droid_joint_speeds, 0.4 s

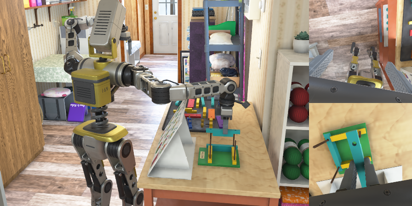R joints 89 134 -88 90 -89 92 25, 52 -665 168, 0 0 -100, -93 -37 0, 17. L joints 142 33 -111 96 -47 96 -122, 381 134 403, 0 0 -100, 0 -100 0, 110. Torso joints 471. Base. Camera -1282 -1118 797, 80 49 -34, 52 -86 -3

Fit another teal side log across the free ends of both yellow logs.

[0.00, 0.01, 0.00, -0.06, 0.01, 0.00, -0.05, 1.00, 0.00, 0.00, 0.00, 0.00, 0.00, 0.00, 0.00, 0.00, 0.000, 0.000, 0.000, 0.000]
